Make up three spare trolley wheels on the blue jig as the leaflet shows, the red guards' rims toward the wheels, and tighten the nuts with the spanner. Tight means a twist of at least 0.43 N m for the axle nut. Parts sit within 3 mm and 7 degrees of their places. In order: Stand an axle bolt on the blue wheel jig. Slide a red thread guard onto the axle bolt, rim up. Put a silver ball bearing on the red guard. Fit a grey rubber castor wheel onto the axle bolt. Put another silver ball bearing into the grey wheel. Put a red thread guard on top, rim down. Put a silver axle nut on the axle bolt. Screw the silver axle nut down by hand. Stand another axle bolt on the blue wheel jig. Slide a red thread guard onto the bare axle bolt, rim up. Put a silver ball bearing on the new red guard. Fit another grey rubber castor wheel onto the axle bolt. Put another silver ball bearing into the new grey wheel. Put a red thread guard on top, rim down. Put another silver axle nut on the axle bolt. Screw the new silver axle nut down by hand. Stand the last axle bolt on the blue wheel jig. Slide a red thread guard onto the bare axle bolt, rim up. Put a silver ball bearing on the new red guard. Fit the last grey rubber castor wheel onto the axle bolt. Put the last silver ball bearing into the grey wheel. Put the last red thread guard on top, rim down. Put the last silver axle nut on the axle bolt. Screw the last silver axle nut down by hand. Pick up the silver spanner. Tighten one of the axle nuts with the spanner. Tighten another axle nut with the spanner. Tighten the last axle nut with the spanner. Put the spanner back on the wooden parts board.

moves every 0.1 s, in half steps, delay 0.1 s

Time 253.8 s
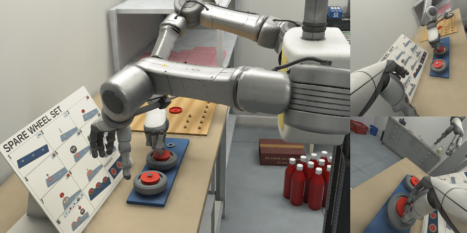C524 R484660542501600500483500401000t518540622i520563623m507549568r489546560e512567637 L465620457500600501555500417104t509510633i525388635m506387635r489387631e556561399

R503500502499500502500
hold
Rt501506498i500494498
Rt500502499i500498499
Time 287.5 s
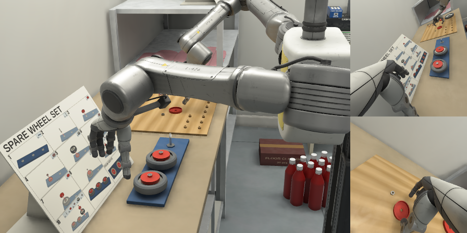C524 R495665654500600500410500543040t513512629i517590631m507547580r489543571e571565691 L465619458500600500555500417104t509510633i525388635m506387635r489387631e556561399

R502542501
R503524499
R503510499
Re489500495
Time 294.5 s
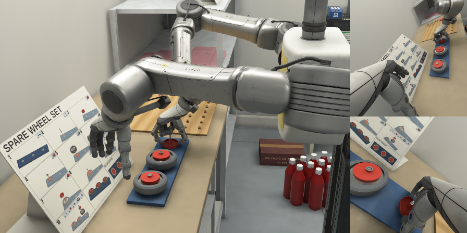C524 R491671575503600498402503520033t514516625i516584625m507548572r489546563e514574644 L464620457500600500555500417104t509510633i525388635m506387635r489387631e556561399

Rt500501500i500499500
R503498502500502500500t500500501i500500501
Rt500499501i500501501
R501496503i500501501
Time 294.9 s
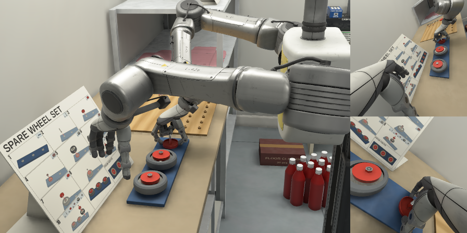C524 R491671575503600498402503521035t514516626i516585626m507548572r489546563e514574644 L464620457500600500555500417104t509510633i525388635m506387635r489387631e556561399

R501492503t500499502i500501502
R502478501t499497503i500503503
R502464508i500503503
R498450537m500499504r500499503
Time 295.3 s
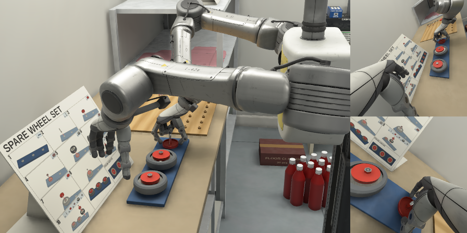C524 R491668575503600498402503521039t513513629i516588629m507548572r489546563e515571645 L464620458500600500555500417104t509510633i525388635m506387635r489387631e556561399

R496446568500498500500i500501501m500499506r500499505
R492458596500502500500m500500506r500499505
R492476612500506500500m500500504r500499504
R490488619500510500500r500499503e578480586
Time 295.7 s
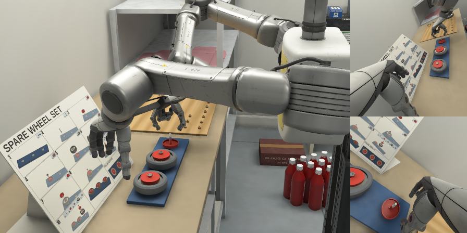C524 R490659590503600498403503522040t513512630i516589630m507547578r489544569e528563662 L465619458500600501555500417104t509510633i525388635m506387635r489387631e556561399

R490494619502512501500
R489496618502512501500m500500501
R489498618501512503500
R490500619501512503500
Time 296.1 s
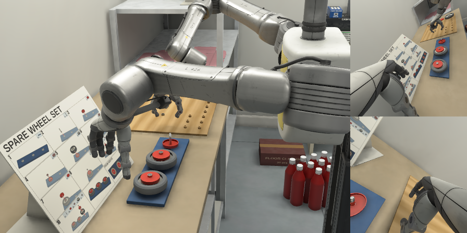C524 R487658614502600499404503530040t513512630i516589630m507547580r489543571e545562677 L464620457500600501555500417104t509510633i525388635m506387635r489387631e556561399

R492500620502512501500e574498548
R490498619502512501500e571500541
R489498618501512503500e566500534
R490500619501512503500
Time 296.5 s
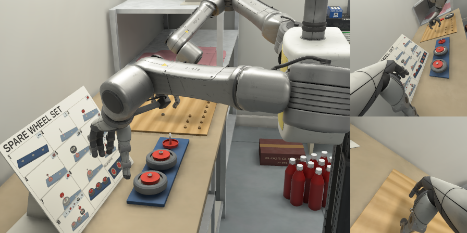C524 R485658638501600499407502537040t513512630i516589630m507547580r489543571e560562686 L464619458500600500555500417104t509510633i525388635m506387635r489387631e556561399

R490498619503512502500
R489498620503512502500
R489498618501512503500
R489500618501512503500
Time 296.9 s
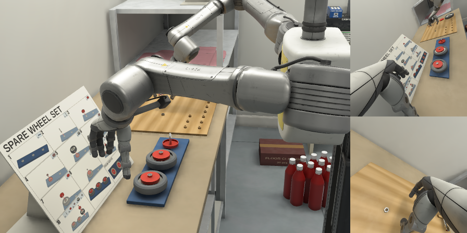C524 R483658662500600500411500545040t513512630i516589630m507547580r489543571e571563690 L464619458500600500555500417104t509510633i525388635m506387635r489387631e556561399

R490498619501512503500e525504509
R491500617502514501500
R491500614502512504500
R491510602502508504500
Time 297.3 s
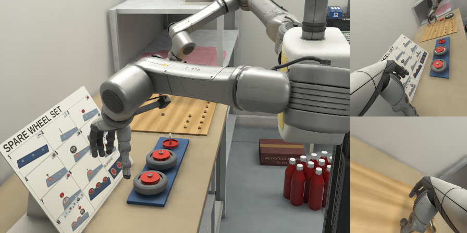C524 R480658686500600500415500553040t513512630i516589630m507547580r489543571e576565692 L464619458500600500555500417104t509510633i525388635m506387635r489387631e556561399

R491516586
R495520553
R500518523
R501510506
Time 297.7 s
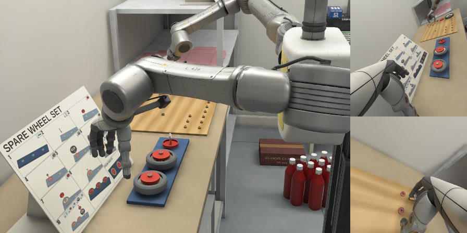C524 R479662701498600500416498555040t513512630i516589630m507547580r489543571e576568693 L464619458500600500555500417104t509510633i525388635m506387635r489387631e556561399

R502504501
R503502499500500500500
hold
hold
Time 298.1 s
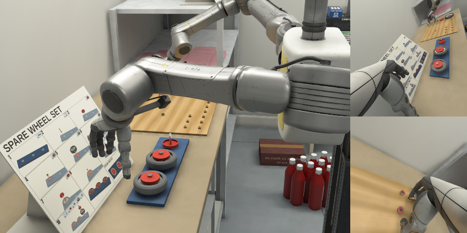C524 R479663702498600501416498555040t513512630i516589630m507547580r489543571e576568693 L465619458500600500555500417104t509510633i525388635m506387635r489387631e556561399

R501498498
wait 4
R501498498
hold
R502498497
hold
hold
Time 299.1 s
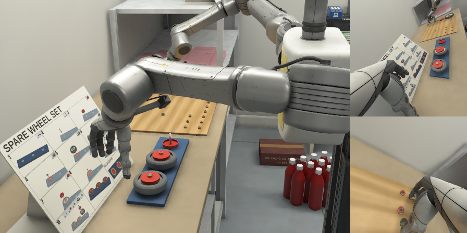C524 R479663701498600501416498555040t513512630i516589630m507547580r489543571e576568693 L464619458500600500555500417104t509510633i525388635m506387635r489387631e556561399

hold
R500510500t501503497i500497497
R500524500t501506493i500493493
R501540498t502508493i501491494
R501548498t502509496i501491497
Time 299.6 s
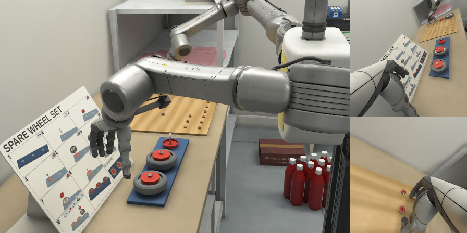C524 R479667701498600501416498554032t514517624i516583625m507547580r489543571e574570693 L465619458500600500555500417104t509510633i525388635m506387635r489387631e556561399

R503540499t501508499i500496500
R501524498i501496500e482506496
R503510499t498494503i500498499
Rt499496502i501495499m500500497r500500498
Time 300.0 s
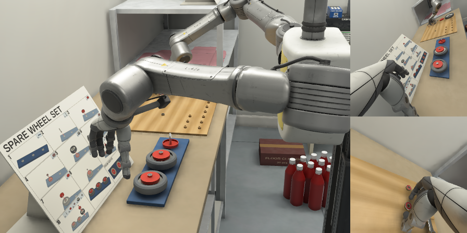C524 R479674701498600501416498555020t516525622i517576624m507547580r489543571e571572692 L464619458500600500555500417104t509510633i525388635m506387635r489387631e556561399

Rt500500499i501495499r500500497
Rt500502498m500500496r500500497
Rt500503499i499502501m500500503r500500502
Rt500503500
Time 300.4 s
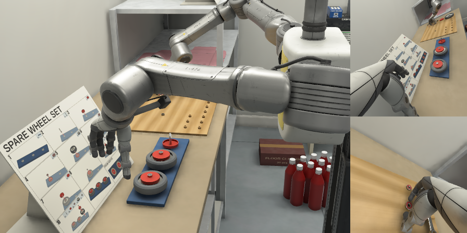C524 R479674701498600501416498555018t516525622i518571623m507547576r489543568e570572692 L464619458500600500555500417104t509510633i525388635m506387635r489387631e556561399

Rt500501501i500499501m500500503
Rt500503501i500496501
Rt501505500
Ri501495500
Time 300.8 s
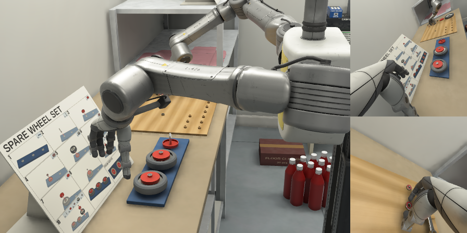C524 R479674701498600501416498555015t516528622i518571624m507547580r489543571e570572692 L465619458500600500555500417104t509510633i525388635m506387635r489387631e556561399

Rt501505500i501494500
Rt501505500
Rt501505500i500495500
Rt500501499i500498499
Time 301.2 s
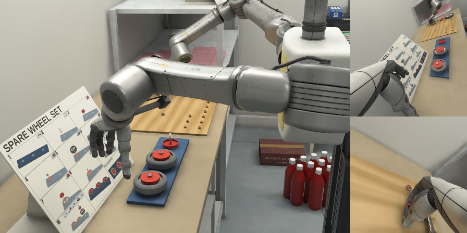C524 R479674701498600501416498555007t517534623i518567624m507547580r489543571e570572692 L465619458500600500555500417104t509510633i525388635m506387635r489387631e556561399

Rt500503499i501496498m500500497r500500498
Rt500503499r500500497
Rt500504499i500496499m500500496r500500497
Rt500504499i500496499m500500497r500500497
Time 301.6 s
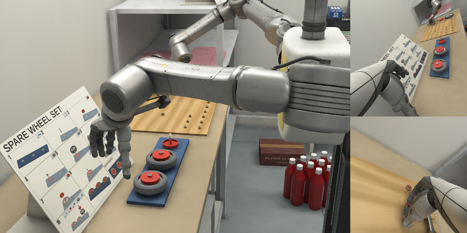C524 R479674701498600501416498555006t517534622i519566623m507547577r489543568e570572692 L464619458500600500555500417104t509510633i525388635m506387635r489387631e556561399

Rt500504499m500500497r500500497
Rt500504499m500500497r500501497
hold
hold
R502492501
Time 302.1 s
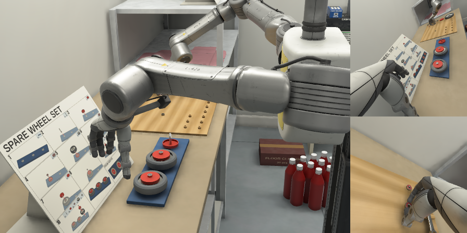C524 R479674701498600501416498555006t517534622i518566623m507547573r489544565e570572692 L464619458500600500555500417104t509510633i525388635m506387635r489387631e556561399

R502482497
R503474483
R507472466
R508478446500498500500
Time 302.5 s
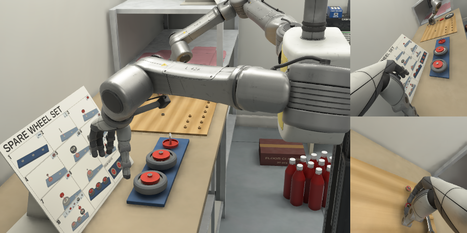C524 R479671699498600501416498555005t517534622i518565624m507547572r489544565e572570692 L464619458500600500555500417104t509510633i525388635m506387635r489387631e556561399

R510488431500496500500
R510494424497494501500
R511496422497492501500
R511498422497492501500
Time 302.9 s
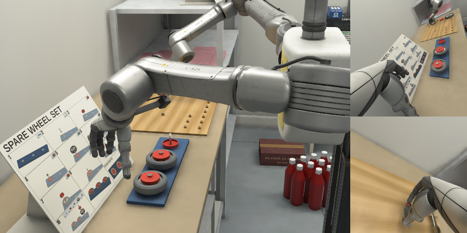C524 R480668685497600500415498552005t517534622i518565624m507547572r489544565e572568692 L464619458500600500555500417104t509510633i525388635m506387635r489387631e556561399

R511500422497494501500e479496492
R510500424497494501500e477494491
R511498422499494502500
R511498422499492502500
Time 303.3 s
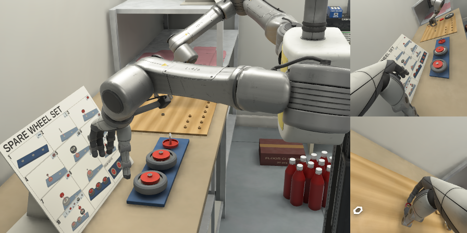C524 R482669670497600498412498548005t517534622i518565624m507547572r489544565e569568691 L464619458500600500555500417104t509510633i525388635m506387635r489387631e556561399

R511498422497492501500
R511500425497494501500
R511500425497494501500
R511500425497494501500
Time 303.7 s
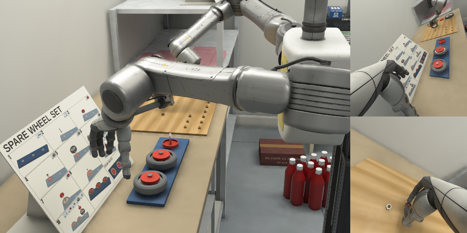C524 R483669654495600497410497544005t517534622i518565624m507547572r489544565e564569689 L464619458500600500555500417104t509510633i525388635m506387635r489387631e556561399

R510498424497492501500
R512500423497492501500e456502480
R512500423497492501500
R511498425497494501500
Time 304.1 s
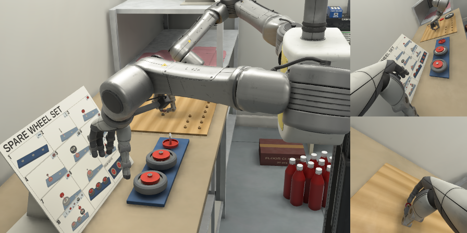C524 R485669638495600495408497539005t517534622i518565624m507547572r489544565e556569686 L464619458500600500555500417104t509510633i525388635m506387635r489387631e556561399

R510498424497494501500
R510498424499494502500
R512498423499492502500t500503499i501496498m500501499r500501499
R511492425497492501500t499503499
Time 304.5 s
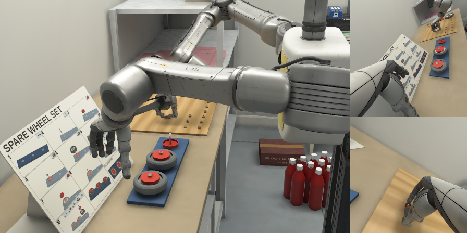C524 R487668622494600494406497535005t517534622i518565624m507547572r489545564e546572681 L464620458500600500555500417104t509510633i525388635m506387635r489387631e556561399

R510486426496492502500t499503499e454500464
R511478429496494502500t499504499
R511472429499494502500t499504499
R510466431497494501500t499504499
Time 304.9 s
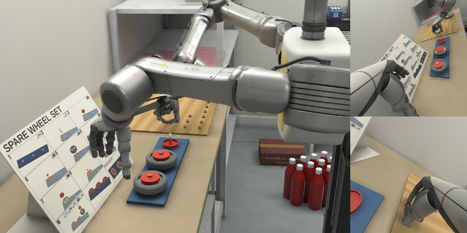C524 R488665607494599492405496531006t517534622i519565623m507548571r489545564e537571674 L464620458500600500555500417104t509510633i525388635m506387635r489387631e556561399

R512466432497492501500t499504499
R509466433497492501500t499504499
R510470431497494501500t499504499
R511476429496494502500t499504499i500497499
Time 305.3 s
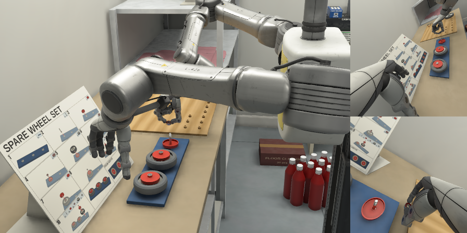C524 R490659592493599490403496526006t517534622i519565623m507548571r489545564e529568665 L464619457500600500555500417104t509510633i525388635m506387635r489387631e556561399

R512486432499492502500t499504499e458496443
R509494440499494502500t499504499
R506498452499496502500t500504499i501496499
R507498469497496501500t500504499
